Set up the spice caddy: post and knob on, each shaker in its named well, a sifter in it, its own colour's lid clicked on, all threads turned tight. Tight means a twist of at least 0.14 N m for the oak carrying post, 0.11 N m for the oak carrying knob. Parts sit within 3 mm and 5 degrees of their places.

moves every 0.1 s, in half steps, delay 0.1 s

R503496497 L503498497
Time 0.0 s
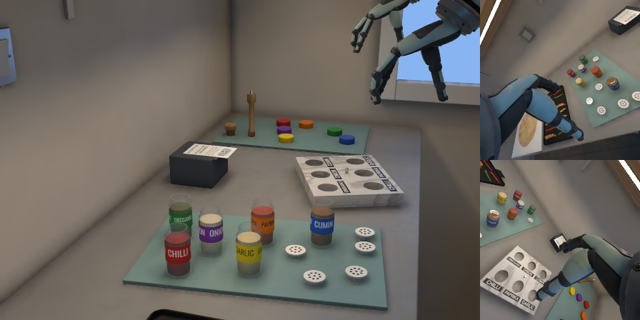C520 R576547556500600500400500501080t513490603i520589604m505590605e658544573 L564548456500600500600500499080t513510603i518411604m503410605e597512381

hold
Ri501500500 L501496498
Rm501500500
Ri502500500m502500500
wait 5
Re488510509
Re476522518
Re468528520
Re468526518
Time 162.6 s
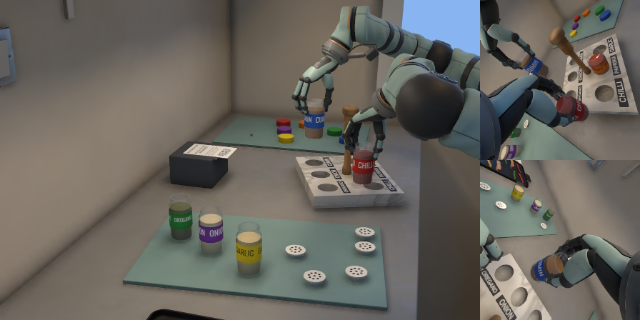C520 R542579553500600500406500466037t512514604i520563605m505563606e623560597 L566597529500600500568500427037t512485604i520436605m506435605e567547438

R501512518 L513500511
R497534546 L526506531
R503552569 L537514548
R510560582t503521495 L541520556
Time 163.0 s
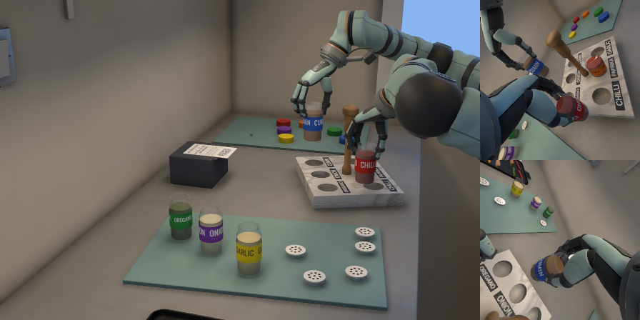C520 R542582555500600500406500466037t512514604i520563605m505563606e625563599 L568597531500600500568500427037t512485604i520436605m506435605e568547442

R519564584 L536520545t502480495
R525562576 L526514529
R525548558 L515504511
R518534541 L506498500
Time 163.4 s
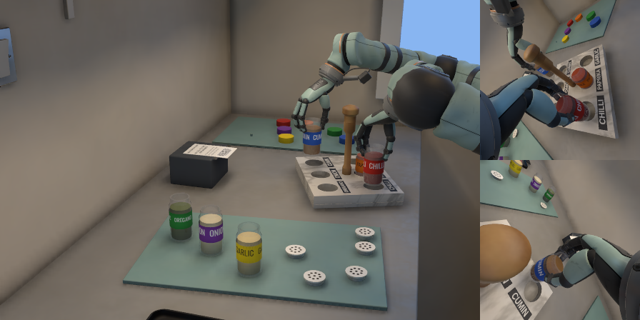C520 R544596574500600500406500466037t513514604i520563605m505563606e634571607 L575602542500600500568500427037t513485604i520436605m506435605e570549454

R511516520
hold
R501496498
hold
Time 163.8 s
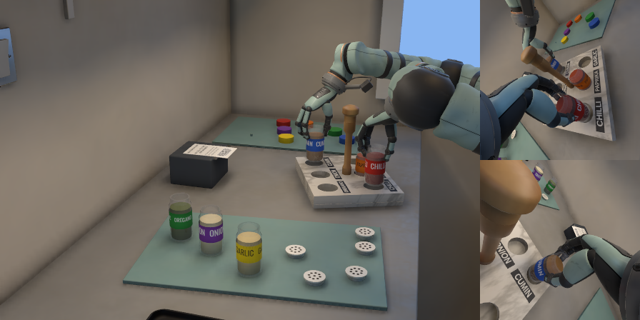C520 R547603582500600500406500466037t514514604i520563605m505563606e638574609 L576603543500600500568500427037t513485604i520436605m506435605e571549454

hold
hold
hold
R501494496
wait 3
R502498500 L502498500
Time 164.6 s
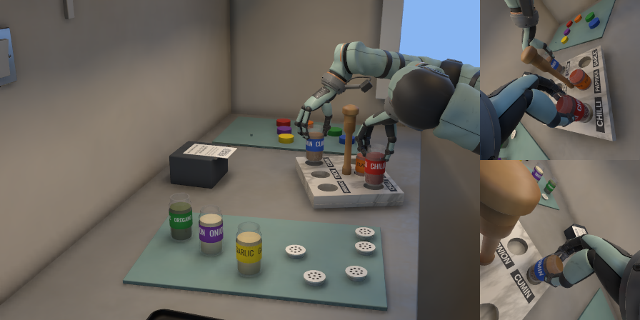C520 R547603581500600500406500466037t514514604i520563605m505563606e638574609 L576603543500600500568500427037t513485604i520436605m506435605e571549454

R503502503 L502502500
R502508501 L502510500
R501514498 L501514498
R501516498 L501516498
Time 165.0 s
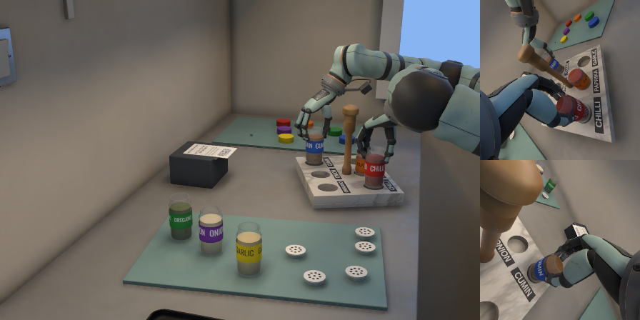C520 R547605582500600500406500466037t514514604i520563605m505563606e638574610 L576605544500600500568500427037t513485604i520436605m506435605e570550455

R501516498t501521496 L501516498
R503514497 L501514498
R503510497 L503512497
R501504498
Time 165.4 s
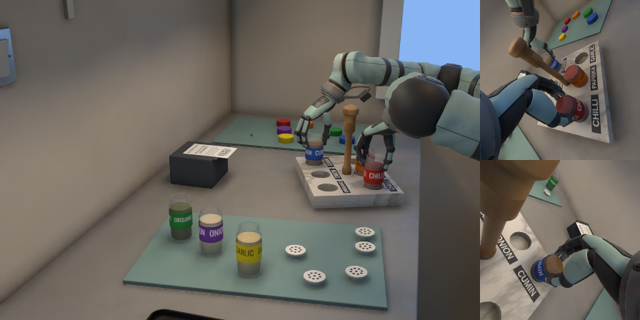C520 R547609582500600500406500466037t513513605i520563605m505563606e639576610 L576609544500600500568500427037t513485604i520436605m506435605e570552455

L501498498
hold
hold
Rt500516497i499492499m500492498 Lt501485497i499507499m500508498
R503496497500502500500t500506500i499497500m500497500 L501498498500502500500t500495500i500502500m500503500
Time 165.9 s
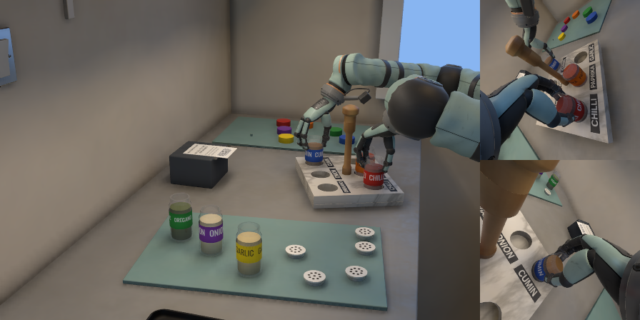C520 R547610582500600500406500466037t513513605i520563605m505563606e639577610 L576610544500600500568500427037t513485604i520436605m506435605e570553456

Rt500499500i500501500m500501500 Lt500501500i500499500m500499500
R501492498t500499500i500501500m500501500 L501492496t500501500i500499500m500499500
R501478498t500499500i500502500m500502500 L503476495t500501500i500498500m500498500
R501462496t500498500i500502500m500502500 L503460497t500502500i500497500m500498500
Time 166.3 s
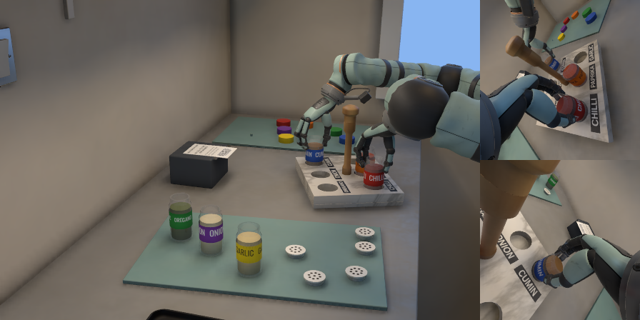C520 R547609582500600500406500467041t513511605i520565605m505565606e639577610 L576609544500600500567500426041t513487605i520435605m506433606e569553455

R503448495t500495500i500506500m500506500 L501454498500498500500t500506500i500494500m500495500
R503440497t500494500i500507500m500508500 L498454492500494500500t500508500i500493500m500493500
R501442498t500496500m500506499 L484456477500488500500t500506500m500495500
R501452498500498500500 L467462461500482500500
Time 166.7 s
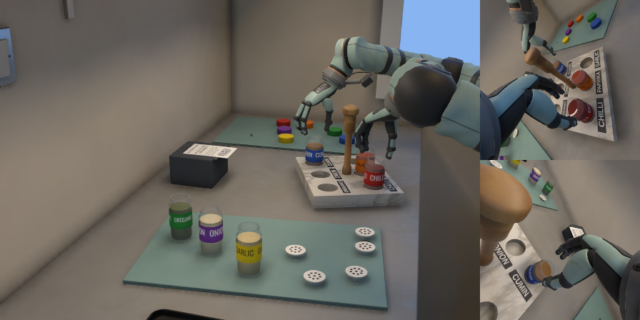C520 R547598582500600500406500467051t513507605i520570605m505571606e638572609 L575600543500600500570500428052t513493605i520429605m506428606e571548454

R501472498 L448472441500482500500
L434478428500484500500
L431484421500488500500
L430490419500492500500
